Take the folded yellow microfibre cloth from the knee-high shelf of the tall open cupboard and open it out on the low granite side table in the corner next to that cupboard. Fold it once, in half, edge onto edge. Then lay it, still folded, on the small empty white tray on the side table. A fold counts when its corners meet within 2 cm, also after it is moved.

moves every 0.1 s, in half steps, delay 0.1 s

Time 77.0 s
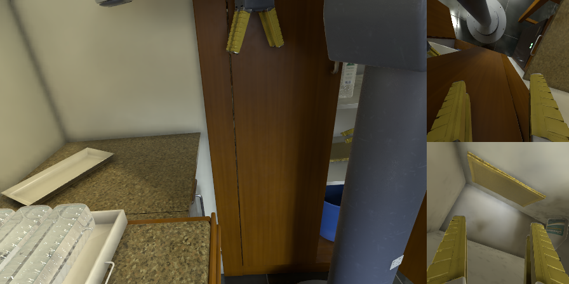C527 R638612472496554584407529477110e658566339 L529522431500600500408500461110e445474418

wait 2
L499500498
L496502495497498499500
L494504489494494496500e489502487
L493506485492492494500e485500480
L492506482492492494500e482500477
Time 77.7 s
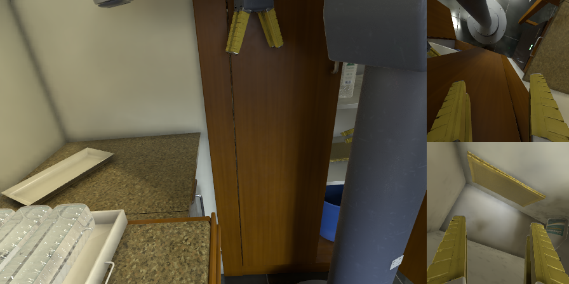C527 R638612472496554584407529477110e658566339 L529523429502600497409501459110e443474416

L490506478489490493500e480502471
L489506474486486490500e475504464
L490506470484484489500e471504459
L489506468483482487500e469506453
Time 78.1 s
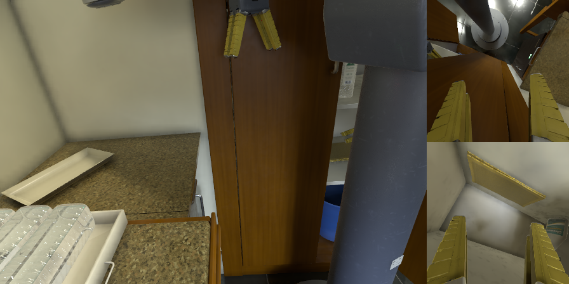C527 R638612472496554584407529477110e658566339 L527524425508599490413502451110e438475409

L490506463480480486500e467506446
L493502460480476484500e467504439
L497500459477472482500e466504436
L498496456476470479500e465504427
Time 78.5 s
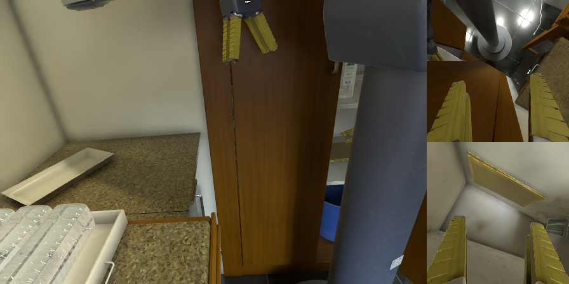C527 R638612472496554584407529477110e658566339 L525525417521595479422504438110e431476397

L499492458473466477500e465504421
L501486460473462475500e467504414
L504482463472458474500e470504411
L506478468471456472500e472502406
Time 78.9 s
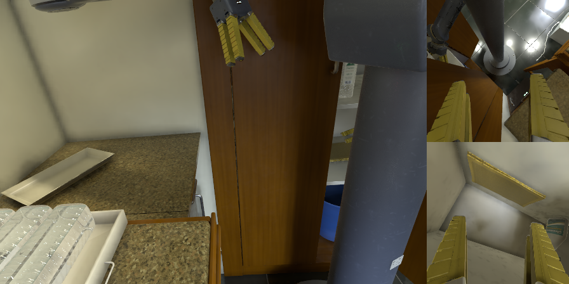C527 R638612472496554584407529477110e658566339 L525523408543585470440502420110e425476380

L508472474469452470500e475502401
L506466481466448469500e480500397
L504462488466444467500e484500391
L500458500468442467500e489498387
